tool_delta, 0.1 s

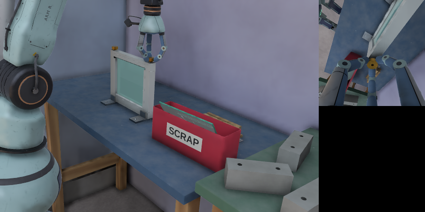R -17 271 1166, 1 100 0, 76 -1 65, 21, tips 0 -16 146, 17 9 146, -17 10 145. Base. Camera 512, 2 36 93, 100 -5 0

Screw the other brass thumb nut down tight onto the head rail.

R501501500500501555485t500508496i486496494m512494494
